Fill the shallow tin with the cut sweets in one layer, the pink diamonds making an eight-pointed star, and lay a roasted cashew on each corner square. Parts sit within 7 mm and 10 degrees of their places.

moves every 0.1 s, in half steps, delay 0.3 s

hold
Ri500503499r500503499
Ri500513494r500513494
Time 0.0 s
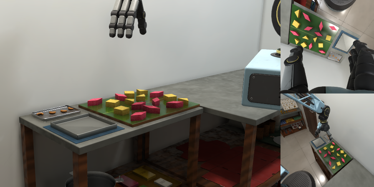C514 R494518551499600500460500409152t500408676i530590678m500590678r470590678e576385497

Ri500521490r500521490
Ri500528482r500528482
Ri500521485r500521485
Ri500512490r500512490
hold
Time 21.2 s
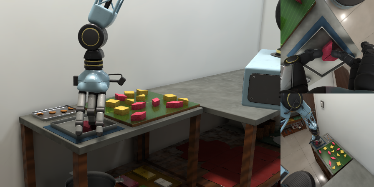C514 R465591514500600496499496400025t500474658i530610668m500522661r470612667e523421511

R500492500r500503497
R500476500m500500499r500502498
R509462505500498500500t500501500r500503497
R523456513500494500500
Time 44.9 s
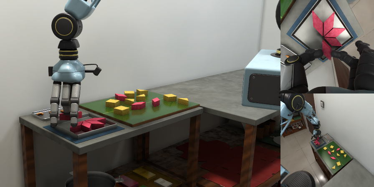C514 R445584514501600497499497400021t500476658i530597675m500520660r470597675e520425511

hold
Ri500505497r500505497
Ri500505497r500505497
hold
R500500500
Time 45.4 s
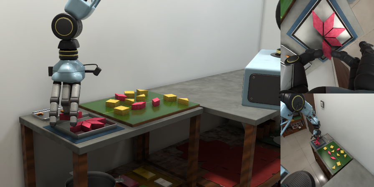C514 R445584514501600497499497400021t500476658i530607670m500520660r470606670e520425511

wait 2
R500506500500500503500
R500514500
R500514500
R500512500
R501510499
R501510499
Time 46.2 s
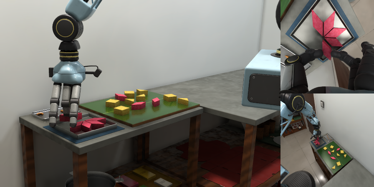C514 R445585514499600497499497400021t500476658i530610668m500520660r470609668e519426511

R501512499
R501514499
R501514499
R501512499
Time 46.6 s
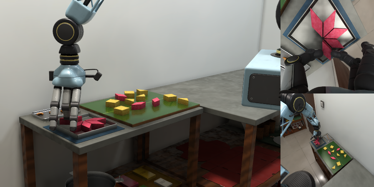C514 R445588514499600497499497400021t500476658i530610668m500520660r470609668e518428512

R501508499
hold
hold
hold
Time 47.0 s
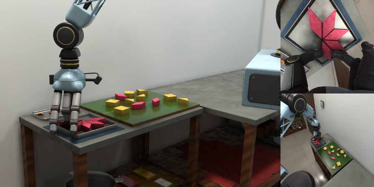C514 R445591514499600497499497400021t500476658i530610668m500520660r470609668e517429512

Rt500503499i500503498m500495498r500503498
Rt500500499i500501500m500499500r500501500
Rt500499500i500499500m500501500r500499500
Ri500498501r500498501
Rt500498500m500502500
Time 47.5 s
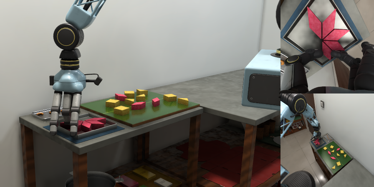C514 R445591514499600497499497400021t500476659i530611667m500520660r470610668e517430512

Rt500496500i500506496m500504500r500506496
Rt500497500i500510494m500504500r500510493
Ri500512492r500512491
Ri500509493r500509493
Rr500507495
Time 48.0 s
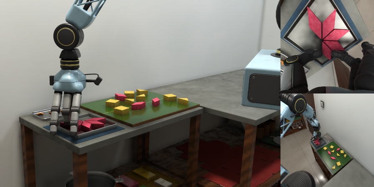C514 R446591514499600497499497400026t500474658i530612666m500523661r470611667e517430512

R501490501i500503497
R501474501i500504496r500502498
R507460507
R518456516500498500500r500500499
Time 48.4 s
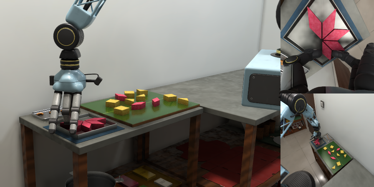C514 R446591514499600497499497400030t500472658i530621660m500525661r470623658e517430512

R536464535499494499500i500503497r500505496
R558480555499490499500r500505496
R573494569500488500500
R576498574500486500500i500503497
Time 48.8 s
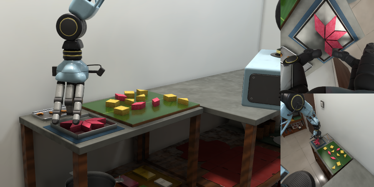C514 R448583516499600497501497400030t500472658i530621660m500525661r470620661e521424512

R577498573499486499500
R579500574499488499500
R577500576500488500500i500503497
R577500573500486500500
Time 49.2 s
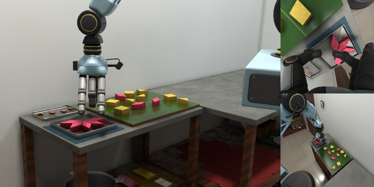C514 R464581531500600497511497401030t500472658i530620661m500525661r470624657e533420521

R577500573501486499500i500503497
R579500574501488499500i500506494
R576500571500488500500i500507494e555498531
R573502572500488500500
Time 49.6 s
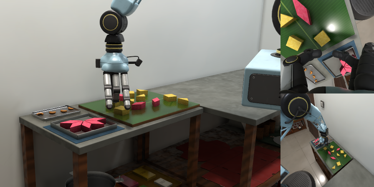C514 R481581548500600496521496402030t500472658i530618663m500525661r470625657e546419530

R562508562500490497500
R546516545500492497500
R527518524500496500500
R512510508
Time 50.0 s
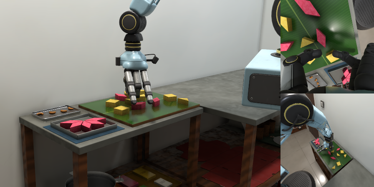C514 R497581564501600497530497405030t500472658i530623659m500525661r470625657e559418538

hold
hold
hold
R497512503
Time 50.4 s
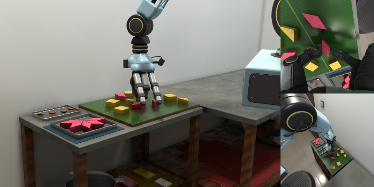C514 R502584568501600496532496405030t500472658i530624657m500525661r470625657e563421542

R494524503
R494528503
R499522501501500501500
R500512500
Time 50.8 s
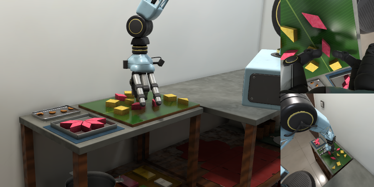C514 R502586569501600497532496405030t500472658i530624657m500525661r470625657e563421542

hold
hold
hold
Rt500504500m500496500
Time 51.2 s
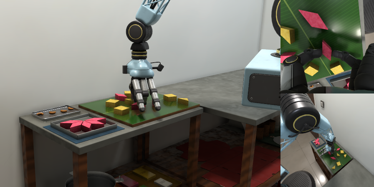C514 R501590569500600497532497405030t500472658i530624657m500525661r470625657e561424544

Rt500505500m500494500
Rt500505500
Rt500504500m500494500
Rt500499499m500498499
Rt500501498i500498501m500495497r500498501
R500498500i500495504m500495497r500495504
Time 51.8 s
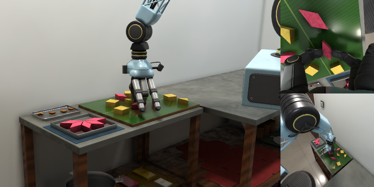C514 R501590569500600497532497405022t500476658i530624657m500521661r470625657e560424544

R500490500t500504498i500494505m500494497r500493506
R500476500i500495504r500492506
R501462499t500505498i500497502m500493497r500492506
R495458493500504500500i500497502m500492497r500492506
R482462484500512500500t500506498i500497502r500492505
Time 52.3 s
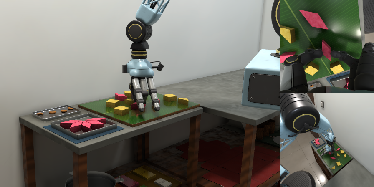C514 R501589569500600497532497405022t500475658i530617664m500520660r470621660e561424543

R463474469499522499500r500492505
R443488453499532499500i500501500r500492505
R428498442500540500500i500501499r500492505
R425500437500542500500r500492505
